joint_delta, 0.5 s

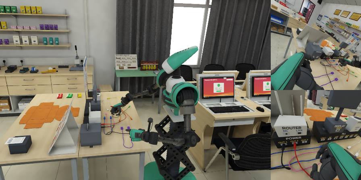R joints 19 50 -35 116 17 -67 90, 500 -205 73, 22 37 -90, 83 -56 -3, 7, tips 17 31 107, 18 63 108, 7 43 74, -10 40 66, -22 39 59. L joints 1 25 32 107 95 -90 13, 397 288 217, -14 -90 -40, -99 15 1, 72, tips 15 12 123, 15 -106 124, 6 -44 74, -10 -40 67, -21 -39 60. Torso joints 301. Base. Camera 605 1412 934, -16 -92 -35, -99 16 3

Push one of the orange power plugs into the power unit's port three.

R451706463468802856176500t500499500i500500500m500500500r500500499l500500499 Lt500500500i500500500m500500500r500500500l501500499 B500500500
